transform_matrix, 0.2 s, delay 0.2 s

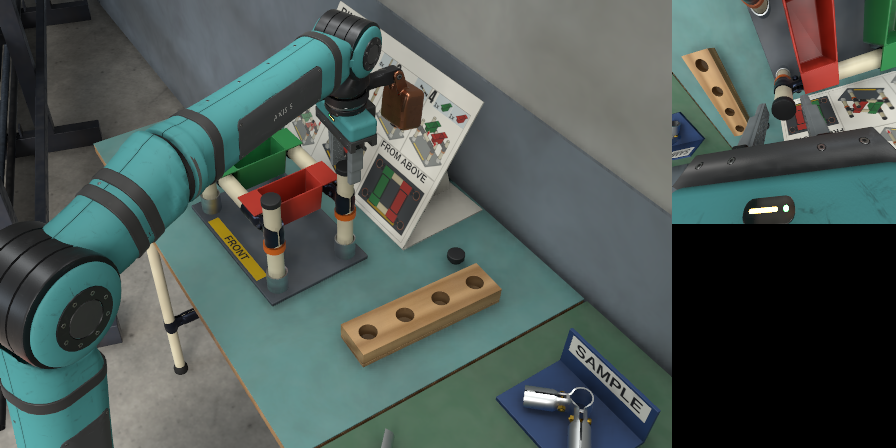R 689 -138 1008, 1 0 -100, 64 77 1, 45. Camera -215 -468 1798, 68 26 -69, 35 -94 0
matrix: -0.767 0.642 0.012 0.689 0.642 0.767 0.002 -0.138 -0.008 0.009 -1.000 1.008; gripper: 0.045

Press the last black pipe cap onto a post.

matrix: -0.750 0.662 0.012 0.695 0.662 0.750 0.002 -0.157 -0.007 0.010 -1.000 1.047
